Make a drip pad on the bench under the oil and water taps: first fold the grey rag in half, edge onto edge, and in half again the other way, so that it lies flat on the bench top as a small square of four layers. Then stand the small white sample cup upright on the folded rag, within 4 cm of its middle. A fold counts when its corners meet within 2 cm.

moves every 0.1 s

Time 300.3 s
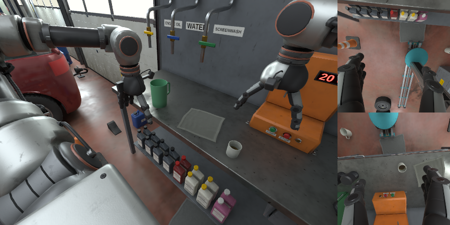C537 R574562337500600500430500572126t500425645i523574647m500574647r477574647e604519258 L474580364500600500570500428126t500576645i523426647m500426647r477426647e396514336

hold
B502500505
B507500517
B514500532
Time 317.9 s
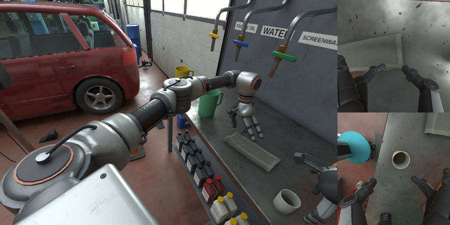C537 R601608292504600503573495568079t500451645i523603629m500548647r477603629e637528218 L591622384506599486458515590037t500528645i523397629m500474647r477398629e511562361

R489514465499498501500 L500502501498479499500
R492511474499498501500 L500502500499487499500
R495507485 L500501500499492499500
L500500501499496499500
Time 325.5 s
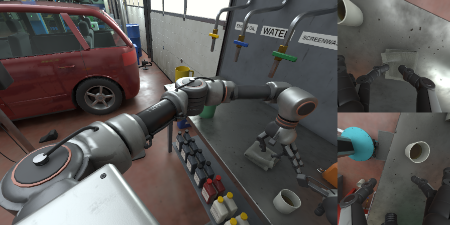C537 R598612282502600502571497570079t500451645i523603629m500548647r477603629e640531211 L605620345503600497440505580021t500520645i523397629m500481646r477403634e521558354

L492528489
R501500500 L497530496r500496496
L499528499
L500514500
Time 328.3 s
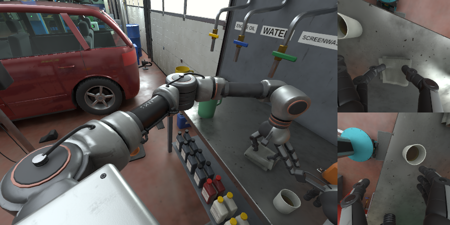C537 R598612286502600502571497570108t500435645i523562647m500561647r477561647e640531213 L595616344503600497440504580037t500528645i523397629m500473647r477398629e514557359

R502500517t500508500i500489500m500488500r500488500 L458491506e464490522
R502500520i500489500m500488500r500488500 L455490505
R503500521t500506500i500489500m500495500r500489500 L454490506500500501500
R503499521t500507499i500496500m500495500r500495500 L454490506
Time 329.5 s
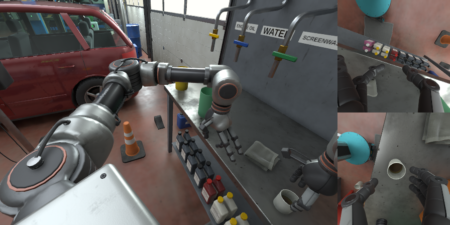C537 R601612302502600502571497570072t500454645i523544647m500544647r477544647e635532226 L547606350500600500441500580039t500529645i523397629m500472647r477398629e467550375

hold
R500500501t500499500
Rt500501500m500499500r500499500
R501506502t500502500i500499500
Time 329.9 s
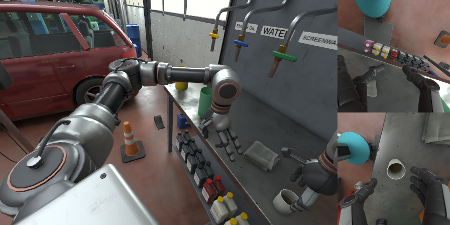C537 R601612302503600502571496570075t500453645i523546647m500545647r477545647e635532226 L547606350500600500441500580039t500529645i523397629m500472647r477398629e467550375

R504515506t500506500i500497500m500497500r500497500
R505523507t500502500i500499500m500499500r500499500
R503527504t500506500i500497500m500497500r500497500
R500527501t500499500i500500499m500501500r500501500
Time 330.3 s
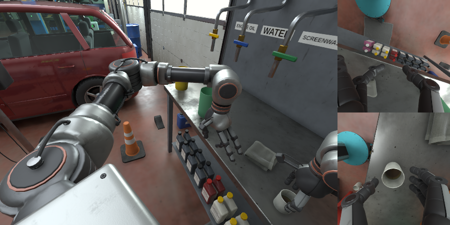C537 R602622304502600502571497570069t500457645i523544647m500543647r477543647e635537228 L546606350500600500441500580039t500529645i523397629m500472647r477398629e467550375

R499525499r500501500
R500517499i500501500m500501500r500501500e500508503
R500507500e499500502
Re500500500
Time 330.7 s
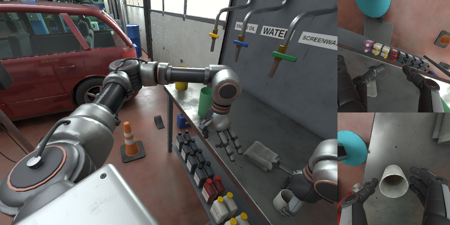C537 R602628304503600502571497570071t500455645i523544647m500544647r477544647e635541230 L547606350500600500441500580039t500529645i523397629m500472647r477398629e467550375

Rt500501500i500499500m500499500
Rt500505500i500495500m500495500r500495500
hold
Rt500505500i500495500m500495500r500495500
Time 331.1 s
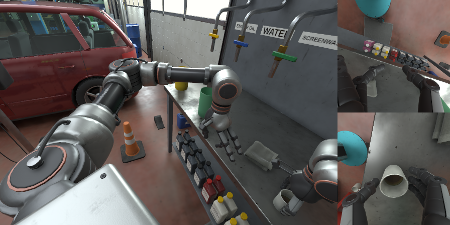C537 R602628304502600502571497570064t500458645i523541647m500540647r477540647e636541229 L547606350500600500441500580039t500529645i523397629m500472647r477398629e467550375

Rt500505500i500495500m500495500r500495500
Rt500505500i500495500m500495500r500495500
Rt500505500i500495500m500495500r500495500
Rt500505500i500495500m500495500r500495500
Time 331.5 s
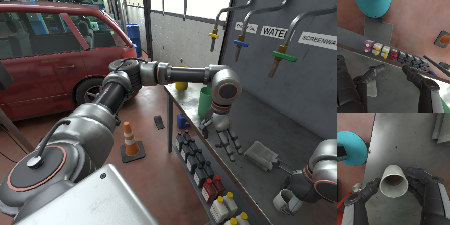C537 R602628304503600502571497570054t500463645i523535647m500535647r477535647e636541229 L547606350500600500441500580039t500529645i523397629m500472647r477398629e467550375

Rt500505500i500495500m500495500r500495500
Rt500505500i500495500m500495500r500495500
Rt500500499i500495500m500499500r500495500
Rt500499500i500495500r500495500
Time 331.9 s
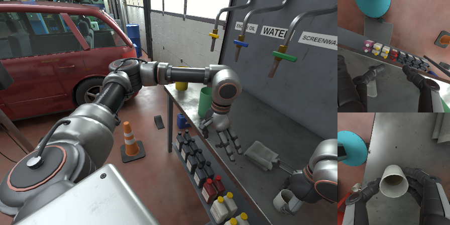C537 R602628304503600502571497570050t500465645i523530647m500533647r477530647e636541229 L547606350500600500441500580039t500529645i523397629m500472647r477398629e467550375

Ri500495500r500495500
Ri500495500r500495500
Ri500495500r500495500
Ri500495500r500495500
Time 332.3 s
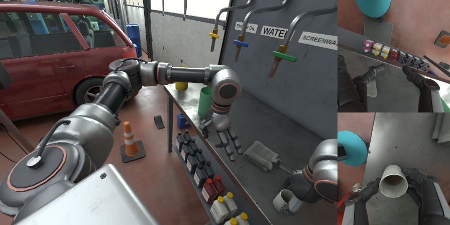C537 R602628304503600502571497570051t500464645i523525647m500533647r477524647e636541229 L547606350500600500441500580039t500529645i523397629m500472647r477398629e467550375

Ri500495500r500495500
Ri500494500r500495500
Rt500502500i500499500r500499500
Rt500507499i500498499m500497499r500498499
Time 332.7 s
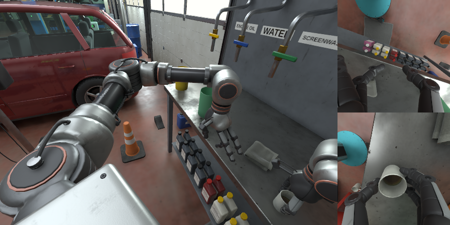C537 R602628304503600502571497570051t500463645i523522647m500533647r477522647e636541229 L547606350500600500441500580039t500529645i523397629m500472647r477398629e467550375

Rt500512498i500497498m500495499r500497498
Rt500513497i500495498m500494499r500495498
Ri500494498m500494499r500494498
R500497500i500493498
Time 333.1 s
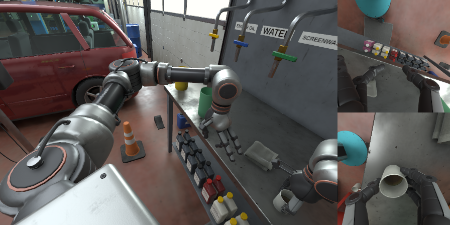C537 R602628304502600502571497570048t500466645i523523647m500532646r477522646e636541229 L547606350500600500441500580039t500529645i523397629m500472647r477398629e467550375

R500491500
R500484500
R500479500
R500477500
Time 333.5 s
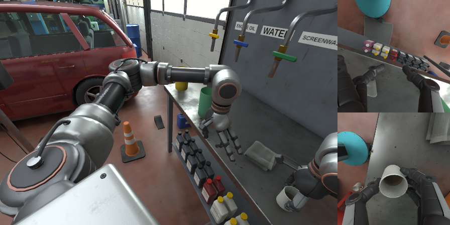C537 R602622304503600503571496570048t500466645i523523646m500532646r477522646e636538228 L547606350500600500441500580039t500529645i523397629m500472647r477398629e467550375

R500478500e498485497
R500485500
R499493500
hold
